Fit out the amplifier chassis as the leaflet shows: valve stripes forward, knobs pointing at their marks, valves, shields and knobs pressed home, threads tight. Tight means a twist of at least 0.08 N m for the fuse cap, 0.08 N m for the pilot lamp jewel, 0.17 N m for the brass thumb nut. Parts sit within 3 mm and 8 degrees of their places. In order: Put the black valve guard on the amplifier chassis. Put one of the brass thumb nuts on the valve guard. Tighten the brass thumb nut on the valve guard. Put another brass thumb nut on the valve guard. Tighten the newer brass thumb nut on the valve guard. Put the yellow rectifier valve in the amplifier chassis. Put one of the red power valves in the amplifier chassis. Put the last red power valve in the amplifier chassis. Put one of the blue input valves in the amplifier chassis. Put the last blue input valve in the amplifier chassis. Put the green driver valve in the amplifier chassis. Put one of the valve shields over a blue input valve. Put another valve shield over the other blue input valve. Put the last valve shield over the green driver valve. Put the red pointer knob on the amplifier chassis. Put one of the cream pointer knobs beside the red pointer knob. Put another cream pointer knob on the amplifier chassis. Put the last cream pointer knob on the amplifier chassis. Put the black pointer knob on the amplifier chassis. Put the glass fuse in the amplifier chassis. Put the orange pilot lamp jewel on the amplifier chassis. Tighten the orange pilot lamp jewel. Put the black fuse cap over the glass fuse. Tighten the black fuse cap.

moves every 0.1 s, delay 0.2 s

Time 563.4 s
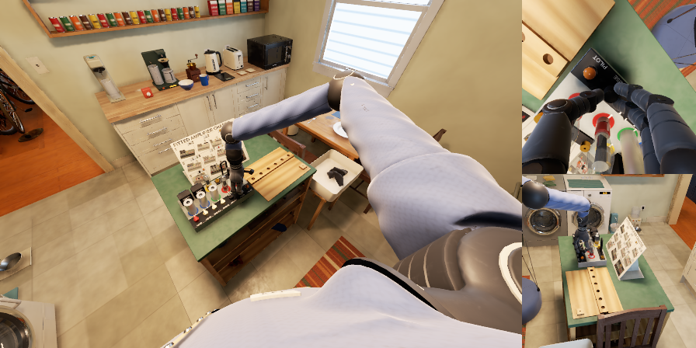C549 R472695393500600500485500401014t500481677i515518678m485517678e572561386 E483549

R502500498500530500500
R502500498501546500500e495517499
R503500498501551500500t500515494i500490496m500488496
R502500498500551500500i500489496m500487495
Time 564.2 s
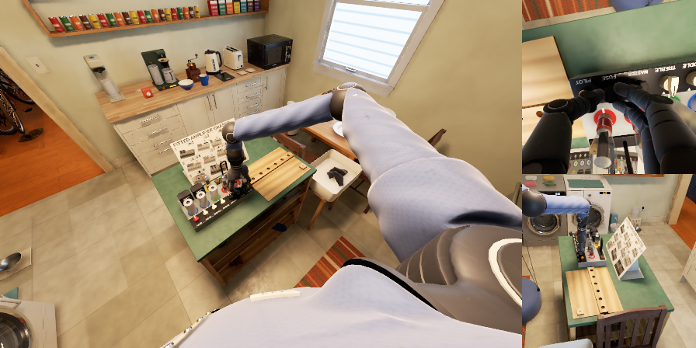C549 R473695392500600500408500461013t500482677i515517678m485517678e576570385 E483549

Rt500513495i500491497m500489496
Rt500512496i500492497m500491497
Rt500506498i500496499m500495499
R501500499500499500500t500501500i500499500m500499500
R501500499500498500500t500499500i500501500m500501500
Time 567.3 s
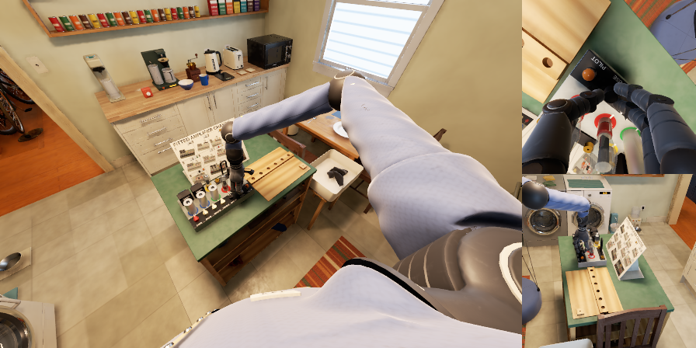C549 R472694393500600500474500404014t500481676i515517678m485518678e573561386 E483549

R502500498500552500500t500514495i500491497m500488496
R501500498501552499500t500514494i500491496
R502501498501540499500
R501500499500520500500
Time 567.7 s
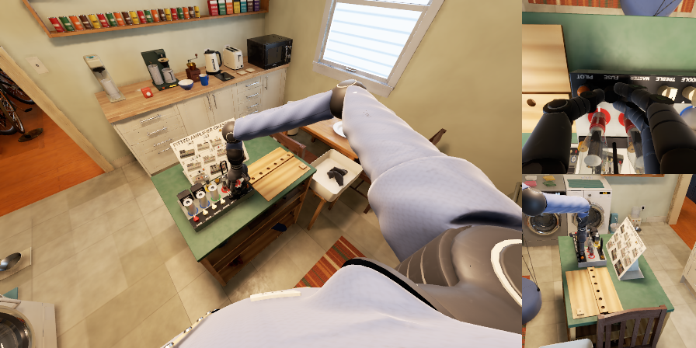C549 R473695393500600500422500438013t500482676i515517678m485518678e576568385 E483549

hold
Rt500512495i500493497m500490496
Rt500513495i500491497m500489496
Rt500507497i500495498m500494498
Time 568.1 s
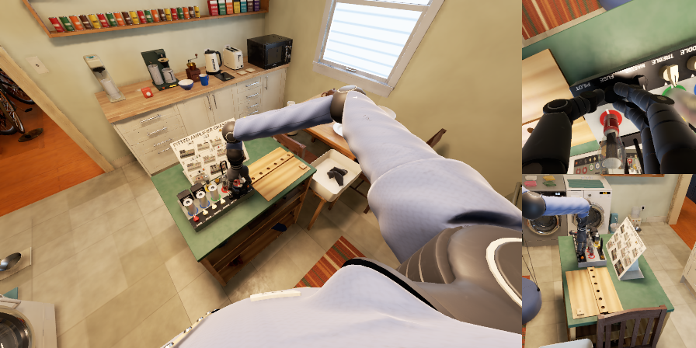C549 R473695392500600500405500470013t500482676i515517677m485518678e577572385 E483549

Rt500500499i500499500m500499500
R501500499500499500500t500499500i500501500m500502500
Rt500498500i500503500m500503500
R502500500500488500500t500497500i500504500m500504500
R502501500500470500500t500494500i500507500m500507500e483491503
R501501499500456501500m500505500
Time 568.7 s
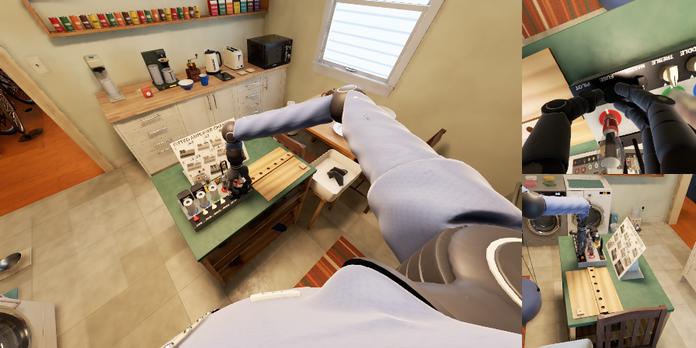C549 R473695392500600500405500469017t500479677i515519678m485519678e577572385 E483549

R500500499500451501500i500503500
R500500500500449500500e481488503
R501500500500448500500
R501500499500460500500e480487503
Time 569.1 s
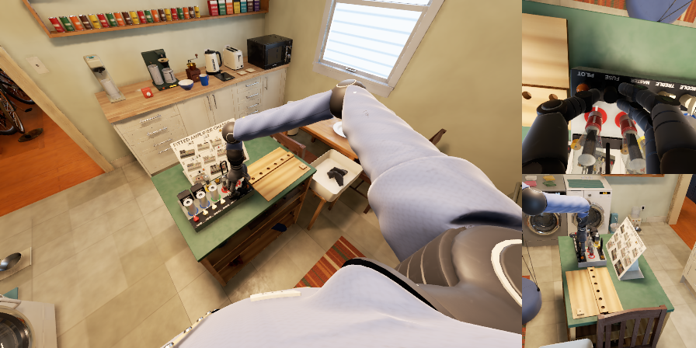C549 R473695393500600500435500424029t500474677i515525678m485525678e575567385 E483549

R501501499500480500500
hold
hold
hold
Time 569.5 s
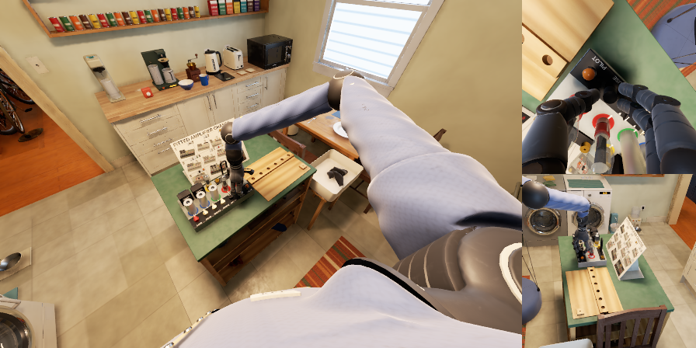C549 R472695393501600500485500401029t500474677i515525678m485525678e572561386 E483549

R502500499t500505500i500496501m500494500
hold
Rt500505500i500495500m500494500
Rt500505500i500494500m500494500
Rt500505500i500494500m500494500
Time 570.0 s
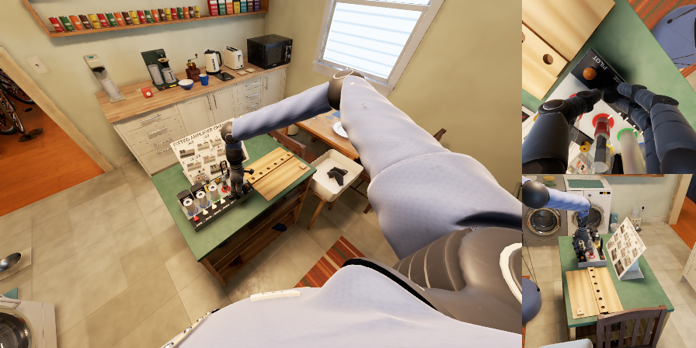C549 R472694393501600500485500401023t500477677i515523678m485522678e572560386 E483549

Rt500500499i500495500m500499500
Rt500502499i500499499m500497499
Rt500507497i500496498m500493497
Rt500513496i500492497m500489496
Rt500516494i500489496m500487495
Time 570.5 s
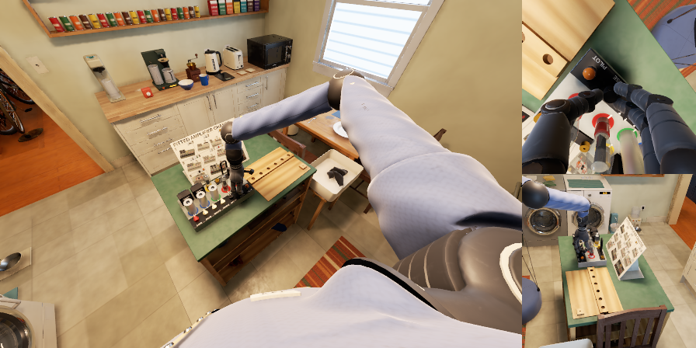C549 R472694393501600500485500401015t500480676i515517678m485518679e572560386 E483549

R502501499500511500500
R502500499500530500500m500487495
R502500498500545500500t500512495i500492497m500489496
R503501498501551500500t500514495i500491497m500488496e497520498
R502500498501551500500t500515494i500490496m500487495
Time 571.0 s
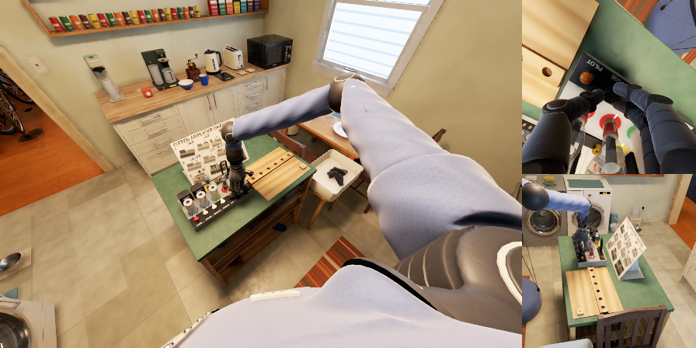C549 R473694393501600500458500409013t500481676i515516678m485517678e573563386 E483549

R502500498500551500500e492516499
R502501498500540500500
R502500499500521500500
hold
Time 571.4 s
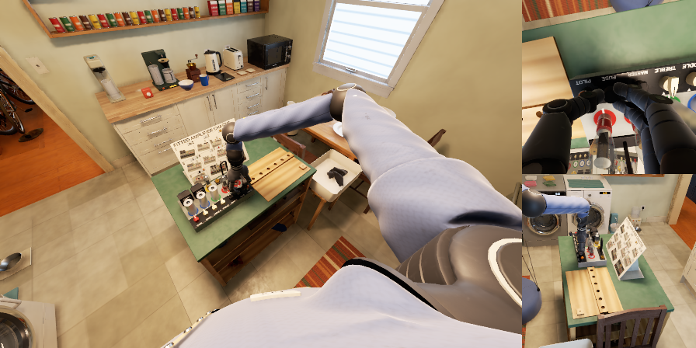C549 R473695392500600500408500461013t500482676i515516678m485517678e576570385 E483549

Rt500513495i500491497m500487495
Rt500514494i500490496m500486495
hold
Rt500511496i500493497m500490496
R501500499500499500500t500504499i500497499m500496499
Rt500499500i500501500m500501500
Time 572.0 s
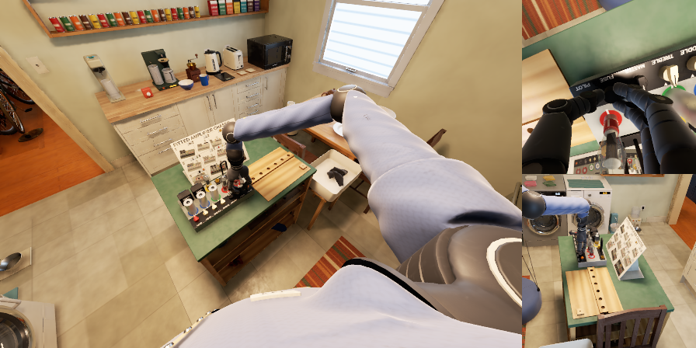C549 R473695392500600500404500470012t500482676i515516678m485517679e577571385 E483549

R501500499500499500500t500498500i500502500m500502500
R501501500500496500500t500497500i500503500m500503500
R501501500500480500500t500496500i500504500m500504500
R501500500500462500500t500494500i500507500m500506499
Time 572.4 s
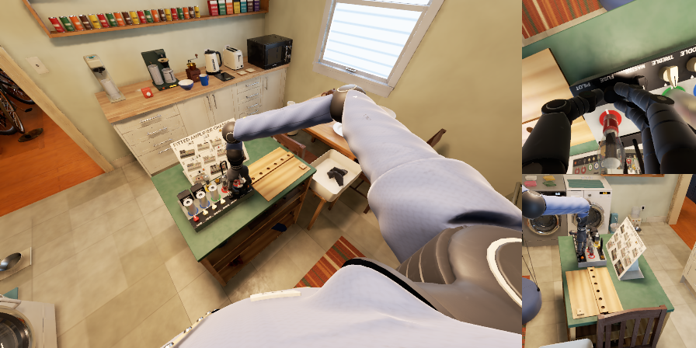C549 R473695392500600500405500469017t500479677i515518678m485520679e577571385 E483549

R501500500500452501500i500506500e484489503
R501500500500449501500m500502500
R501500500500449501500i500501500e481486503
R500500499500452500500
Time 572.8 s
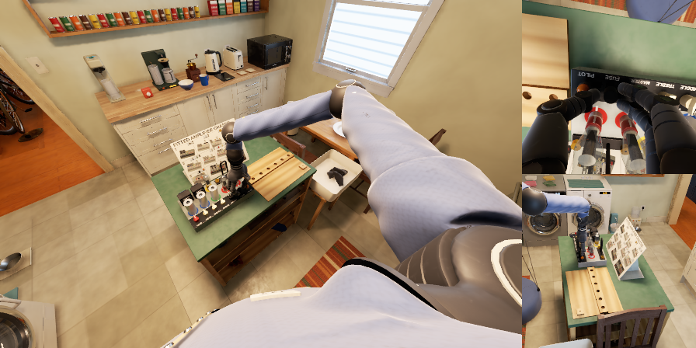C549 R473695393500600500435500424029t500474677i515525678m485525678e575568385 E483549

R500500500500469500500
hold
hold
R502500499
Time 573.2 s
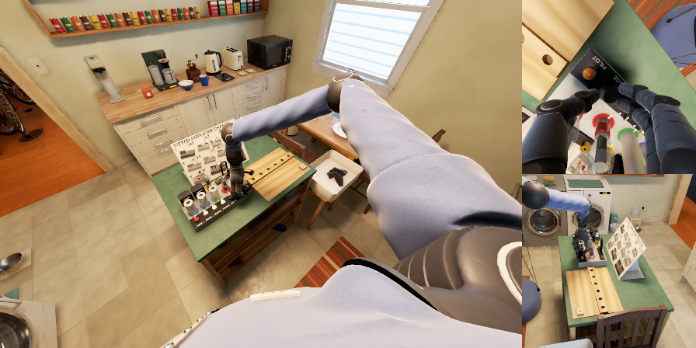C549 R472696393501600500485500401030t500473677i515525678m485525679e572563386 E483549

Rt500504500i500496500m500495500
Rt500505500i500495500m500494500
Rt500505500i500495500m500494499
Rt500505500i500495500m500494499
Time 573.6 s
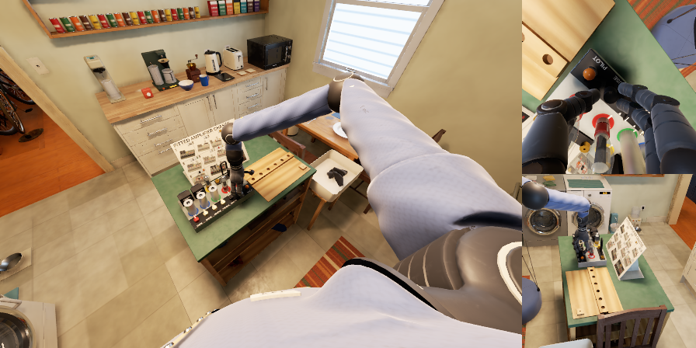C549 R472696393500600500485500401026t500475677i515524678m485523679e572563386 E483549

Rt500505500i500495500m500494500
Rt500501500i500495500m500499500
Ri500495500
Rt500505498i500497499m500495498
Rt500512496i500494497m500490497
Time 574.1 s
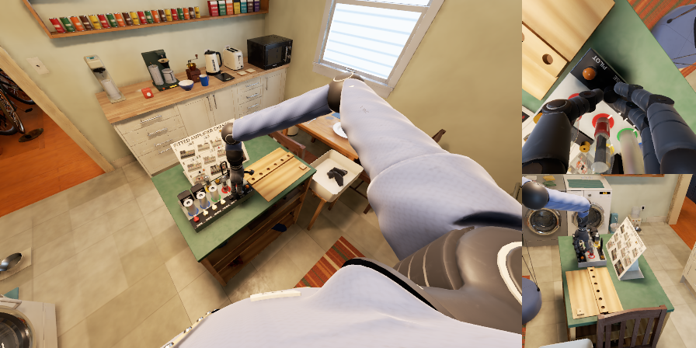C549 R472696393500600500485500401017t500479677i515517679m485519679e572563386 E483549

Rt500515494i500492496m500488496
R502500499501502500500t500513495
R502500499501512500500i500492497
R502500499500523500500
R502500499500529500500e492512500
R502500499500531500500
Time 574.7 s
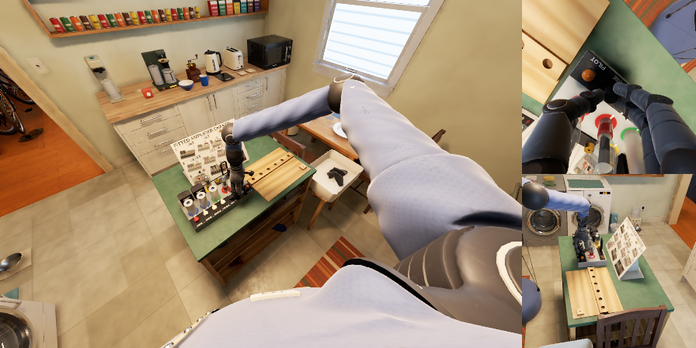C549 R473696393500600500474501404013t500481676i515516678m485518678e573563386 E483549

R502500499500531500500
R502500499500531500500e490510500
R501500499500531500500t500513495i500492497m500486495
R501500499500529500500t500515494i500491497m500484494
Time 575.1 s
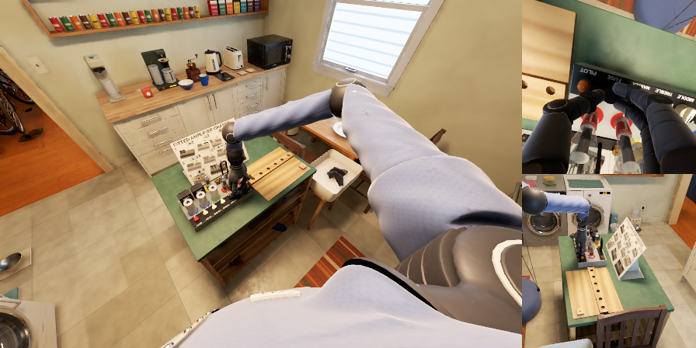C549 R473695393500600500435500424012t500482676i515515677m485518679e575567385 E483549

R501500499500523500500t500517493i500490496m500483493
R501500500500489500500i500492497
Rm500482493
hold
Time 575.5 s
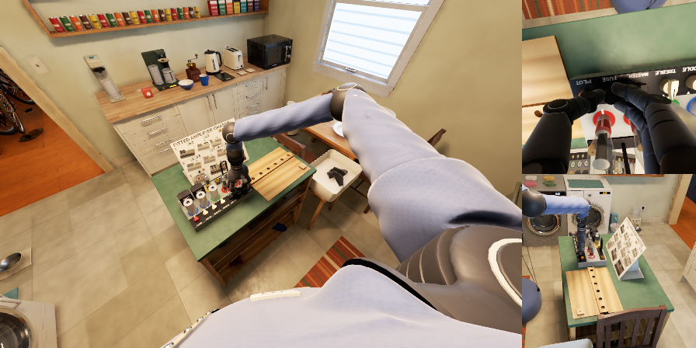C549 R473695392500600500413500450011t500482676i515513677m485519679e576570385 E483549

hold
hold
R501499499500504501500
R501499499500507501500
R501500500501505500500e488502501
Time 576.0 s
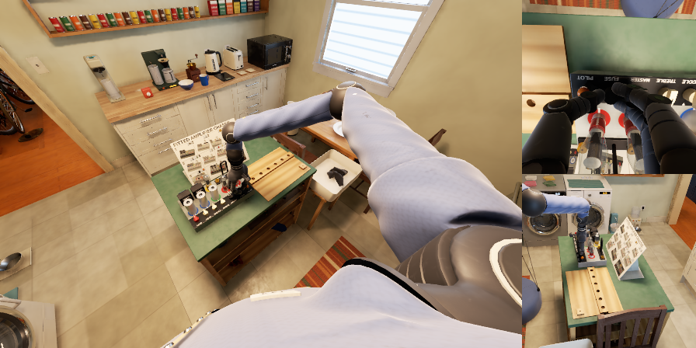C549 R473695392501600500422500437011t500483676i515514677m485518679e576569385 E483549

hold
R500499500500500500500
hold
hold
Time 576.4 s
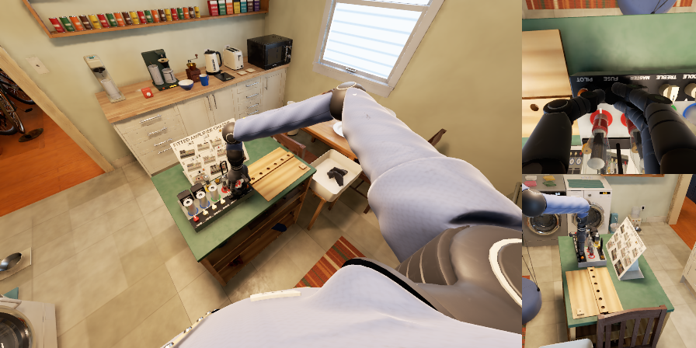C549 R473695392500600500418501443011t500483676i515514677m485519679e576569385 E483549

R501499500500504501500
R500500500500507501500
R500500500500506500500
hold
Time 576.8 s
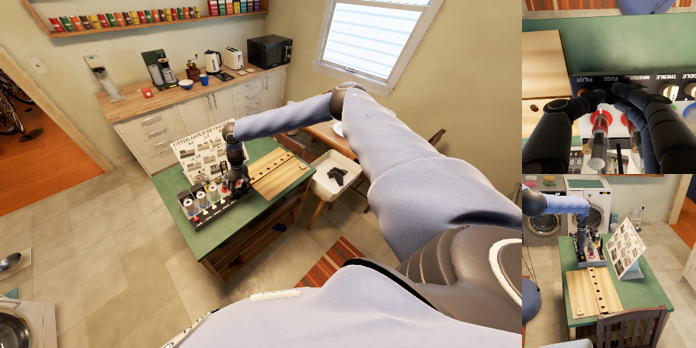C549 R473695392500600500417500445011t500483676i515514677m485519679e576570385 E483549

hold
R501500499
hold
hold
hold
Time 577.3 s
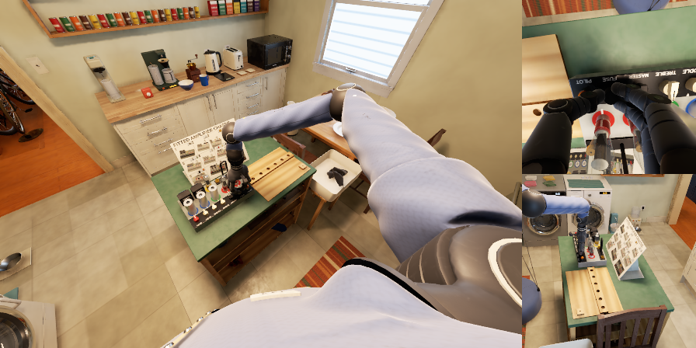C549 R473695392500600499414500449011t500483676i515513677m485519679e576570385 E483549

R501500499
hold
Rt500516493i500494497m500481492
hold
Rt500515494i500494498m500482493
Rt500507497i500497499m500491497
Rt500499500i500500501m500500501
Rt500499500i500502500m500502500
Rt500498500i500503500m500503500
Rt500497500i500505500m500503499
Rt500492500i500511500m500507499
Ri500512500m500505499
Ri500509501
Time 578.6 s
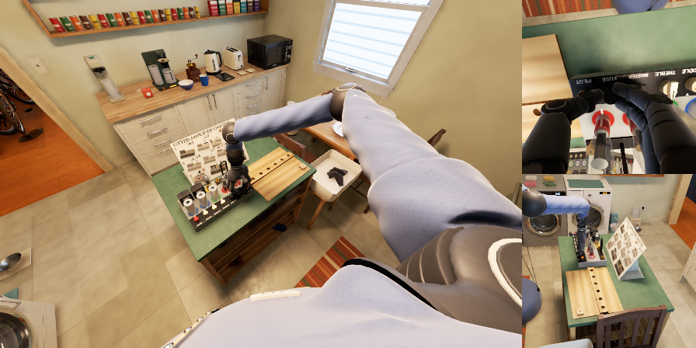C549 R473695392500600500414500449018t500479677i515516677m485522679e576570385 E483549

Ri500503501
hold
R502497499
R501491500m500499500
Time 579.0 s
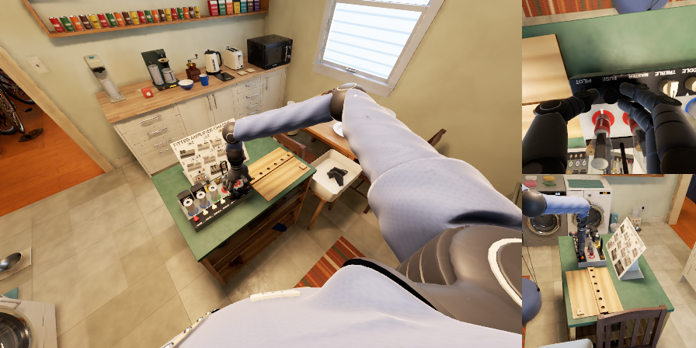C549 R473695392500600500414500449032t500472677i515527678m485527678e576570385 E483549

R501480501
R501469500e489471504
R501457500e486456505
R501447500
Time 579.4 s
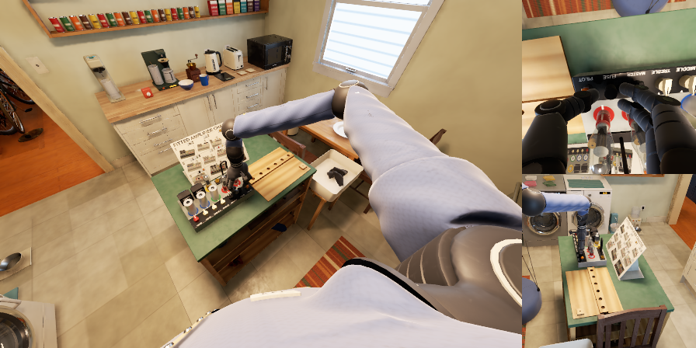C549 R473689392500600500414500449032t500472677i515526678m485526678e577568385 E483549

R502444500
R502444500
R502450499e490463500
R501456499e482449498
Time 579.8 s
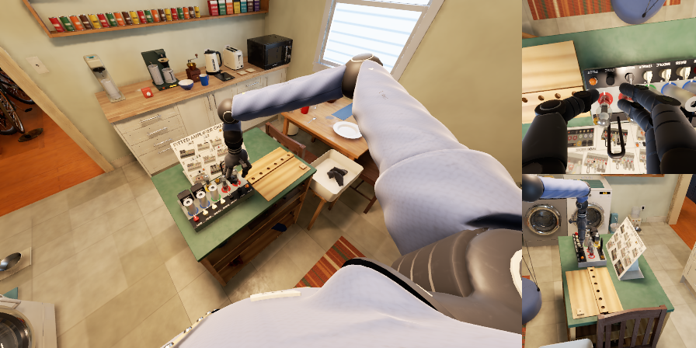C549 R473667393500600500414500449032t500472677i515526678m485526678e579550386 E483549

R500464499e480449497
R500471500e481457496
R502479500e482469497
R503488500e483480498
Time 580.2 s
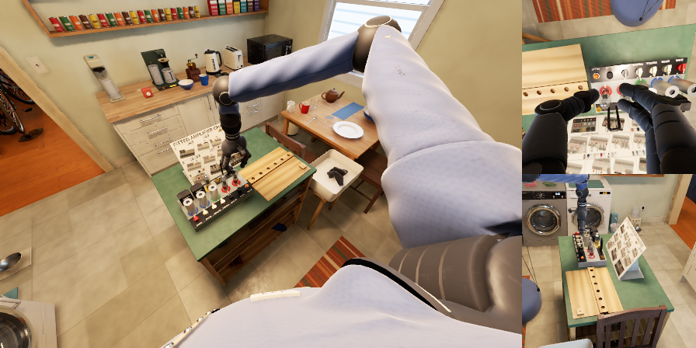C549 R473650392500600500414500449032t500472677i515526678m485526678e579531384 E483549

R502494499e484491500
hold
hold
hold
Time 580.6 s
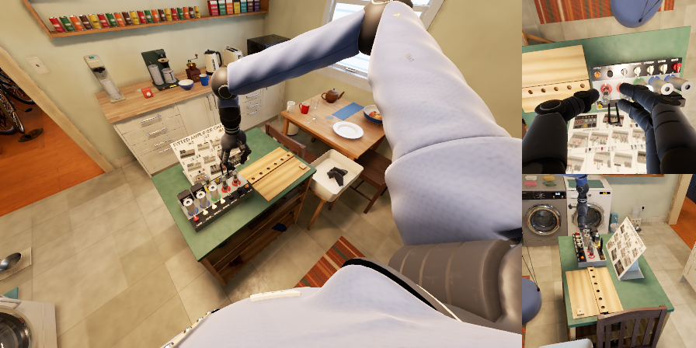C549 R473645393500600500414500449032t500472677i515526678m485526678e577520382 E483549

hold
hold
hold
hold
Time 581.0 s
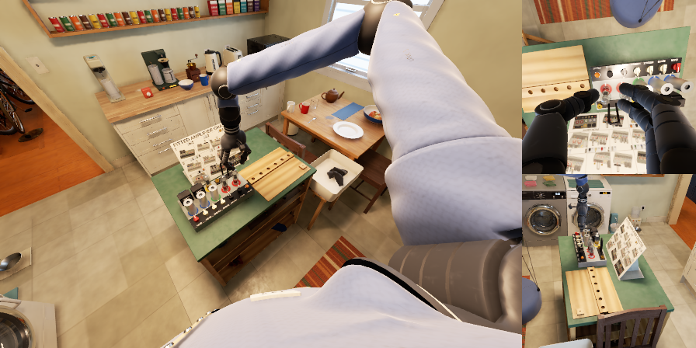C549 R473645393500600500414500449032t500472677i515526678m485526678e577520382 E483549

hold
hold
hold
hold
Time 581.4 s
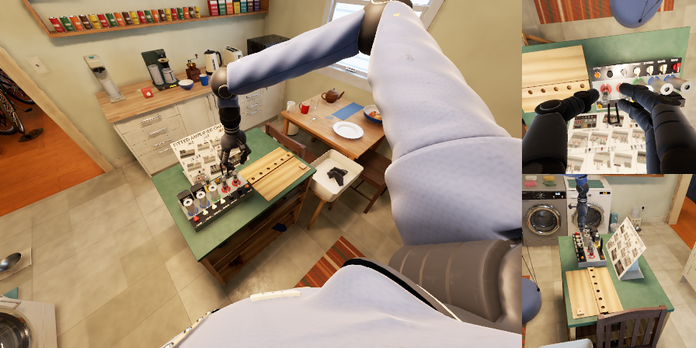C549 R473645392500600500414500449032t500472677i515526678m485526678e577520382 E483549

done
